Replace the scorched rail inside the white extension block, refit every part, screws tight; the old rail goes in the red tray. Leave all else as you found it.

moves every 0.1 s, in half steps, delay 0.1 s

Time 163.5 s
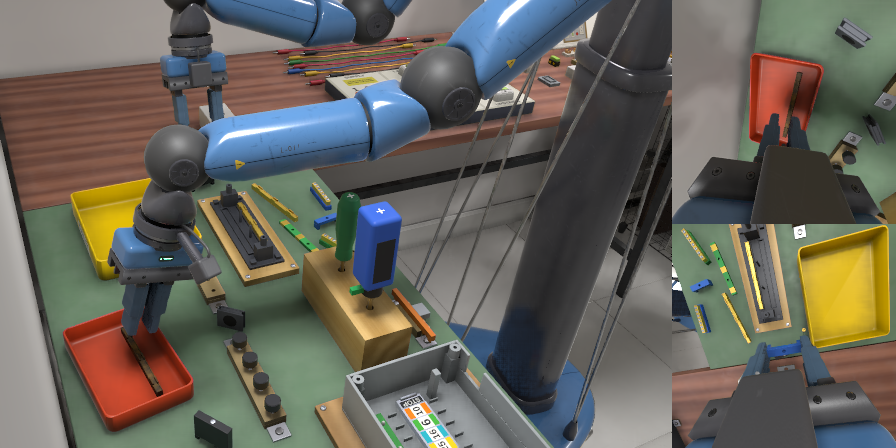C535 R454638506512597477411500455046e520596549 L450653409477596485580528553016e537582444

R500462500e500460500 L500460500e500460500
R500462500e500460500 L502462501e498458499
R500470500e502460501 L502472501e497454498
R502486501e502476501 L500486500e497470498
R502498501
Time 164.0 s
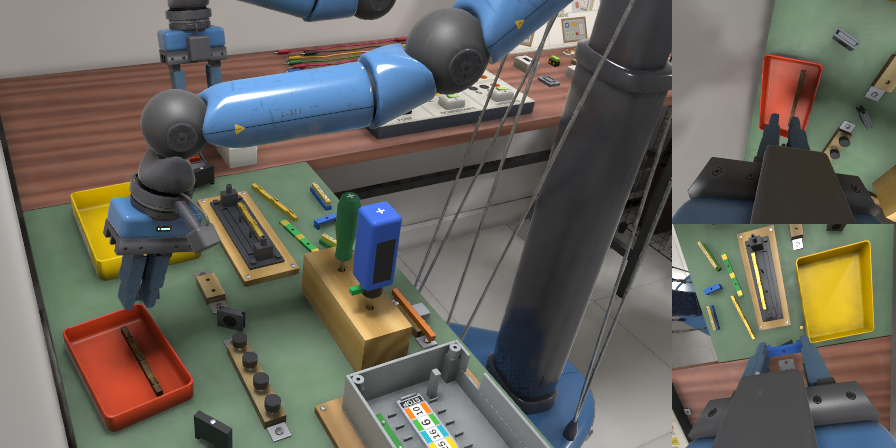C535 R453628506512597477411500455046e520585549 L450644408477596485580528553016e537570443

hold
hold
hold
L513500534501498498500
L524504569503496495500
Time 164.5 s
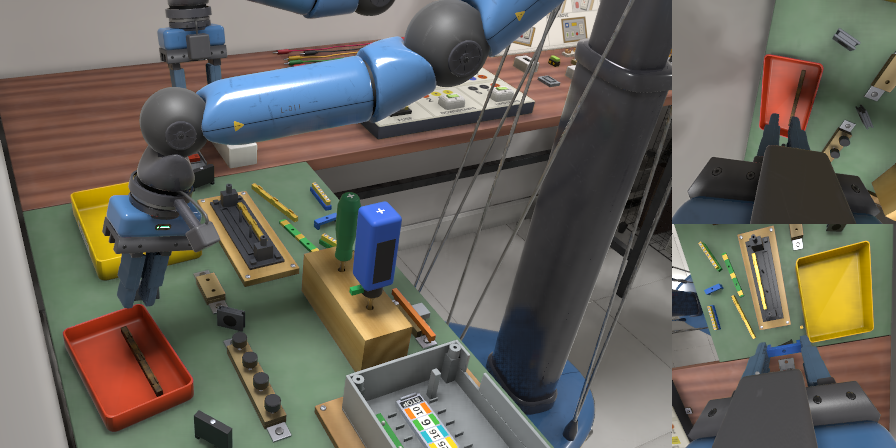C535 R453628506512597477411500455046e520584549 L450643408477596485580528553016e537569443

L532508589505496493500
L533508598505498493500
L535510602505498493500
L535510599505496493500
L535512599505496493500
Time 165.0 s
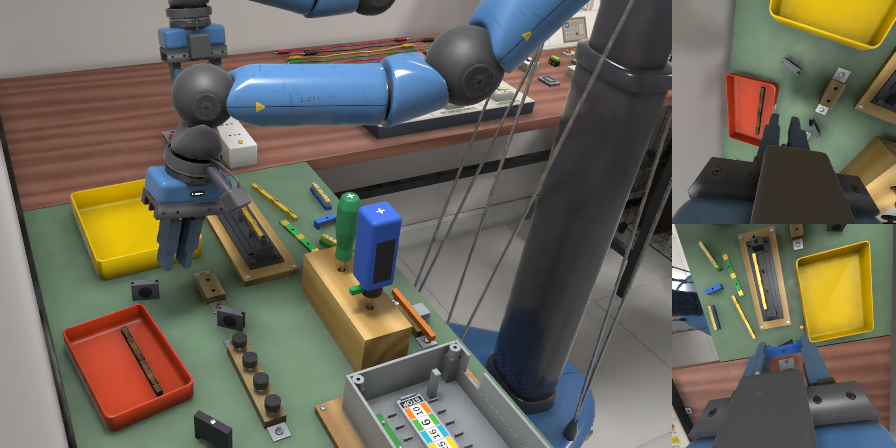C535 R454627506512597477411500455046e520584549 L458645432482598487580522556016e546580455

L535510599507498493500
L537510600507498493500
L534510600505496493500
L534510600505496493500
L534508600506498492500
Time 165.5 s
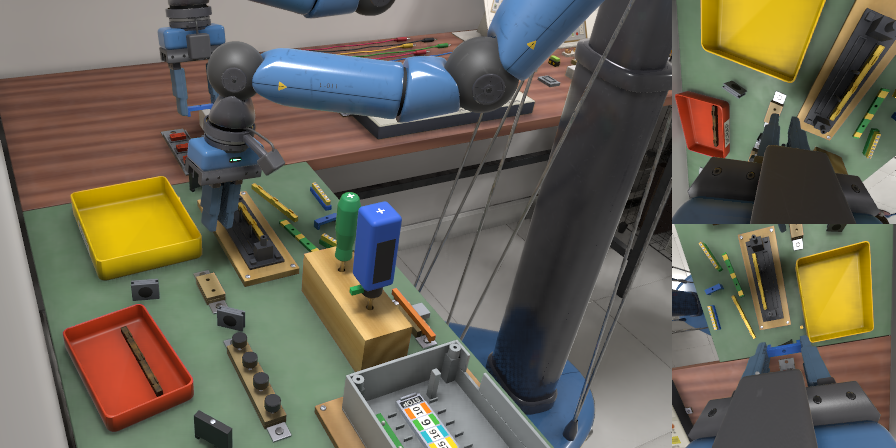C535 R454627506512597477411500455046e520584549 L468648460489599492579514560016e554586466

L535508599507498493500
L535510599506496495500
L534510600505496493500
L534510600506496492500
L535512596507498493500
